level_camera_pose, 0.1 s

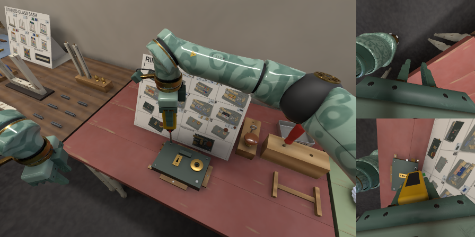R -25 378 349, -1 100 1, 1 -1 100, 42. L -333 470 200, 0 100 1, -24 -1 97, 28. Base. Head 0 48. Camera 566, 0 74 67, 100 0 0
R494595337499600501501499600042 L417618300500600501476499597028 B500500500 E500500

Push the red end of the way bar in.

R494594337500600500501500600032
